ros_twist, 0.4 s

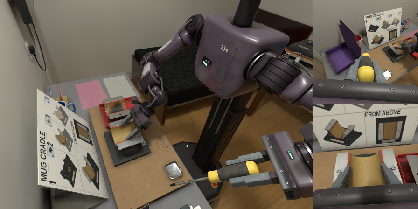R 523 -6 115, 71 -2 -71, -1 -100 1, 72. L 414 405 389, 67 -42 -62, -53 -85 0, 29. Base. Camera 666 485 735, -37 -64 -67, -90 44 8

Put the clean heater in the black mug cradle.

right_twist: {linear: {x: -0.002, y: -0.001, z: -0.009}, angular: {x: -0.06, y: 0.00, z: 0.00}}
right_gripper: {position: 0.080}
left_twist: {linear: {x: 0.000, y: 0.000, z: 0.000}, angular: {x: 0.00, y: 0.00, z: 0.00}}
left_gripper: {position: 0.000}
cmd_vel: {linear: {x: 0.000, y: 0.000}, angular: {z: 0.000}}
